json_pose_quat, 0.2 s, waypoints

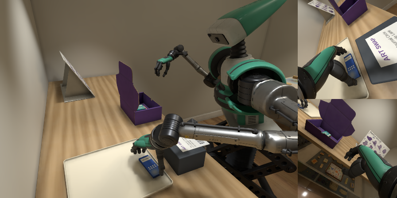R 448 -331 145, 20 21 -96, 73 63 28, 33, tips 15 23 124, 24 71 126, 6 71 125, -9 40 66, -22 39 60. L 404 370 31, 2 -1 -100, -67 74 -2, 96, tips 15 12 122, 21 -107 123, 4 -111 122, -13 -112 119, -27 -106 101. Base. Camera 332 855 475, 15 -91 -39, -99 -17 1
{"right": {"position": [0.448, -0.331, 0.145], "rotation": [0.047, 0.410, 0.900, 0.136], "gripper": 0.033, "thumb": [0.015, 0.023, 0.124], "index": [0.024, 0.071, 0.126], "middle": [0.006, 0.071, 0.125], "ring": [-0.009, 0.040, 0.066], "little": [-0.022, 0.039, 0.060]}, "left": {"position": [0.404, 0.370, 0.031], "rotation": [0.009, -0.360, 0.933, -0.009], "gripper": 0.096, "thumb": [0.015, 0.012, 0.122], "index": [0.021, -0.107, 0.123], "middle": [0.004, -0.111, 0.122], "ring": [-0.013, -0.112, 0.119], "little": [-0.027, -0.106, 0.101]}, "base": [0.000, 0.000, 0.000]}

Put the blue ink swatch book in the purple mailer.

{"right": {"gripper": 0.032, "little": [-0.021, 0.039, 0.060]}, "left": {"position": [0.404, 0.370, 0.020], "rotation": [0.010, -0.360, 0.933, -0.009], "thumb": [0.015, 0.017, 0.120], "index": [0.021, -0.111, 0.121], "middle": [0.004, -0.112, 0.123], "little": [-0.028, -0.108, 0.099]}}
